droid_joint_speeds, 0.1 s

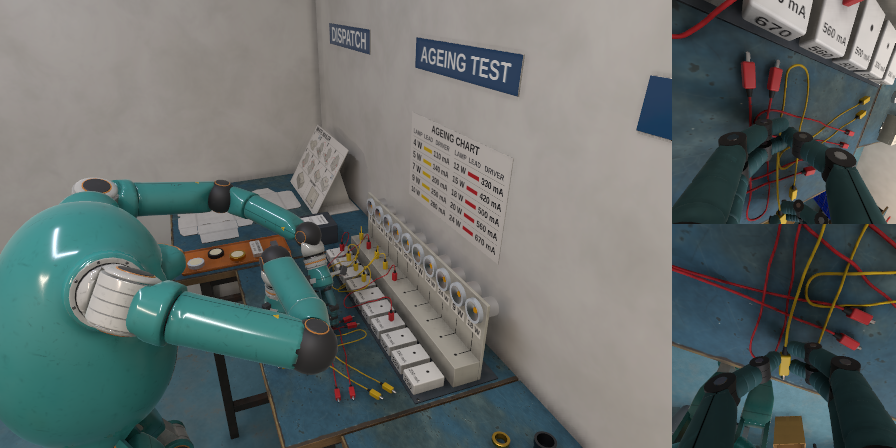R joints 71 51 -64 122 74 -93 159, 359 -123 40, -3 -1 -100, 24 -97 0, 6, tips 0 -11 145, 12 11 146, -12 12 146. L joints 90 26 -78 73 -83 53 -33, 506 -121 42, -2 -51 -86, -4 -86 51, 0, tips 0 6 145, 12 -3 146, -12 -3 146. Torso joints 460. Base. Camera 36 -984 824, 44 78 -45, 86 -51 -3

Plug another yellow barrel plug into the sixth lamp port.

[0.00, 0.00, 0.00, 0.00, 0.00, 0.00, 0.00, 1.00, 0.000, 0.000, 0.000, 0.000, 0.000, 0.000, 0.000, 0.000, 0.000, -0.03, -0.04, -0.01, -0.06, -0.01, -0.02, -0.04, 1.00, 0.000, 0.000, 0.000, 0.000, 0.000, 0.000, 0.000, 0.000, 0.000, 0.000, 0.000, 0.000, 0.00]
